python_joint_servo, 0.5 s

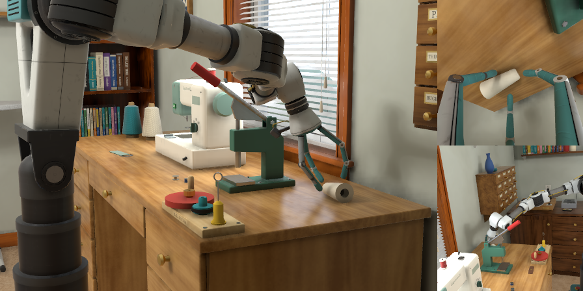R joints 79 -8 -100 51 60 -76 48, 760 82 44, 34 -18 -92, 90 33 27, 70, tips 0 -42 199, 35 21 199, -36 21 199. Torso joints 344. Base. Camera -235 -1136 395, 47 87 -16, 88 -48 -1
arm.servo_j([1.382, -0.132, -1.740, 0.890, 1.056, -1.328, 0.844])
arm.gripper.move(0.070)
arm.move_thumb(0.000, -0.042, 0.199)
arm.move_index(0.035, 0.021, 0.199)
arm.move_middle(-0.036, 0.021, 0.199)
torso.move(0.344)
base.move(0.000, 0.000, 0.000)

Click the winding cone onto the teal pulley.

arm.servo_j([1.347, -0.166, -1.751, 0.788, 1.048, -1.275, 0.800])
